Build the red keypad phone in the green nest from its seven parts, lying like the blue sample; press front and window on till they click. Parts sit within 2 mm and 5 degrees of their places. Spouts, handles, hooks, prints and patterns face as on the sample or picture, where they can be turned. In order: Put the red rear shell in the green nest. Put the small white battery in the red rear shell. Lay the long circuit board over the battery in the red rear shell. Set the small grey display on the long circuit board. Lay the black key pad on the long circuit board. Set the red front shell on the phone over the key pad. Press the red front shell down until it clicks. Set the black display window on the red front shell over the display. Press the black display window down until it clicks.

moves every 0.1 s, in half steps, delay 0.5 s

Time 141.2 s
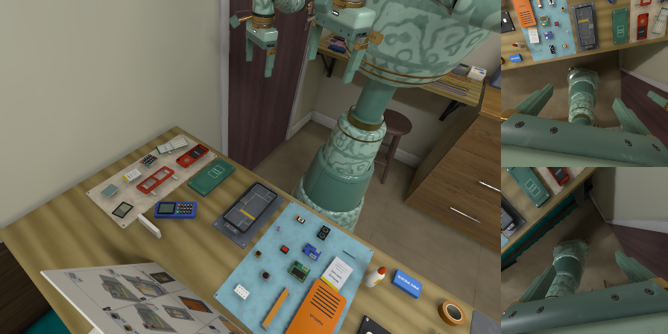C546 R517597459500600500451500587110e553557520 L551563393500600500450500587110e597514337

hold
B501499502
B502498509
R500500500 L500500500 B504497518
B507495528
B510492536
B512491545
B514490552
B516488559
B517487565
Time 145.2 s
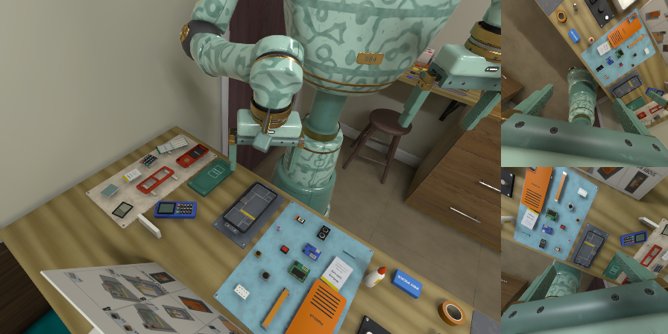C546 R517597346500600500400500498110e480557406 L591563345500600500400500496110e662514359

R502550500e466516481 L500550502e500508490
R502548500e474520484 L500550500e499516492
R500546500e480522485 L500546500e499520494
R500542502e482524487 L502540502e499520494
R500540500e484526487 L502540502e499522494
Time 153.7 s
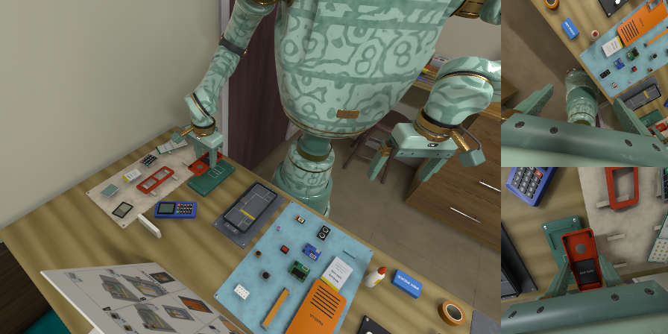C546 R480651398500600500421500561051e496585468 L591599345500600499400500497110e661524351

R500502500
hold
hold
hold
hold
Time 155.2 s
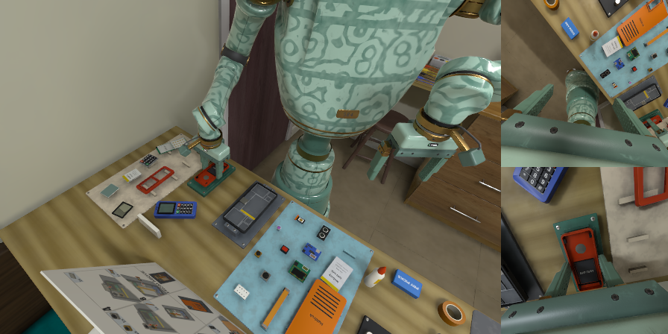C546 R484657394500600501421499561051e498589464 L591599345500600499400500497110e661524351

hold
hold
R500500500
hold
hold
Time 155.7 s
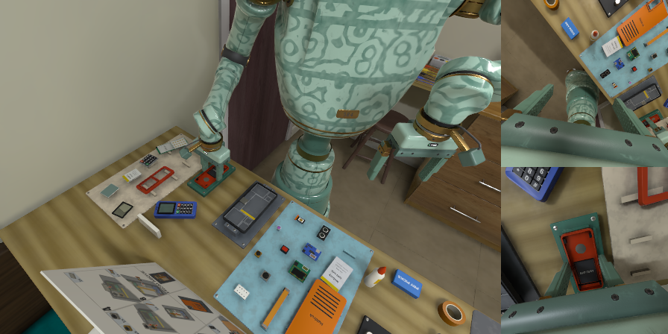C546 R484659394499600501421499561051e498589463 L591599345500600499400500497110e661524351

R500500500500500500511
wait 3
R500494500
R500482500
R492468501500494500500
R478458501500484500500
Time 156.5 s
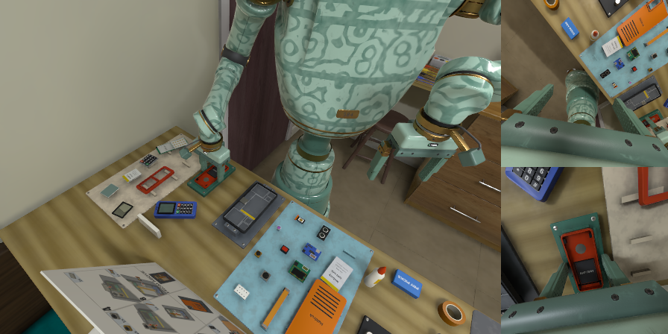C546 R484659394499600501421499561062e498589463 L591599345500600499400500497110e661524351

R450462498502466500500e447484500
R418480494502446500500e418476492
R396494490500432498500e403464487
R390498492500428498500e407460484
R392498494500426500500e418460480
R392498494500426500500e429462477
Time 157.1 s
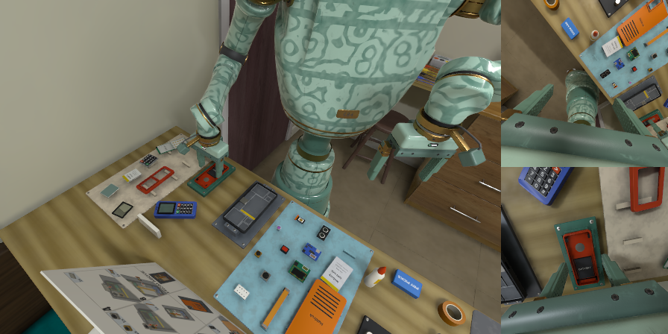C546 R482653394499600500418499557062e495588464 L591599345500600499400500497110e661524351

R392498492498426500500e439466473
R390498492498424500500e446470468
R398500493500430500500e455478463
R410500495500438500500
R432506496500450502500
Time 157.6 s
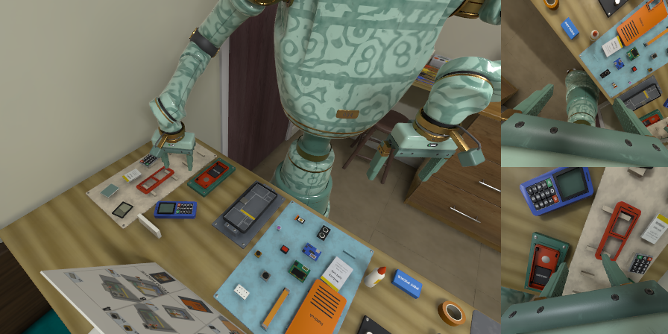C546 R455651392499600501400499499062e472579460 L591599345500600499400500497110e661524351

R454516497500466502500
R476522500500482502500
R490518500
R500512500500498500500
R502506500
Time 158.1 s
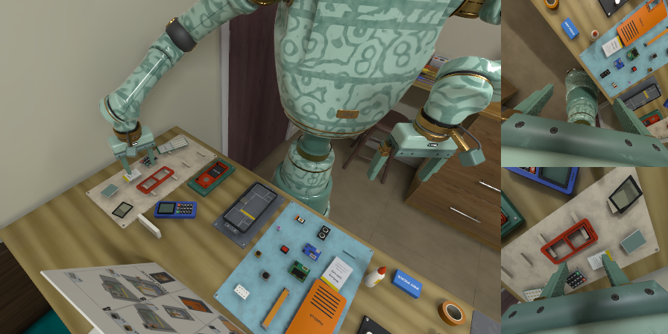C546 R427651390500600500421501439062e458572451 L591599345500600499400500497110e661524351

hold
hold
hold
hold
hold
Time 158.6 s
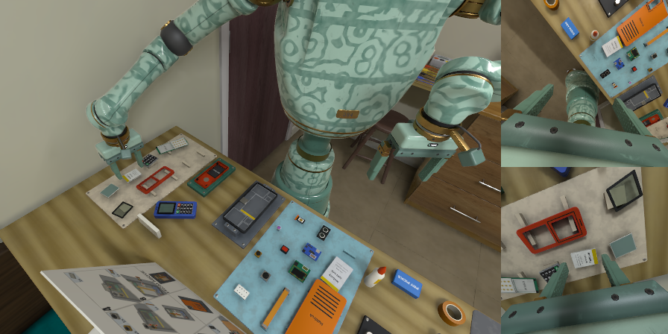C546 R420655389500600500433500426062e456573446 L591599345500600499400500497110e661524351

hold
R500506500
R498514500
R498516500
R500514500
R500512502
R500508500
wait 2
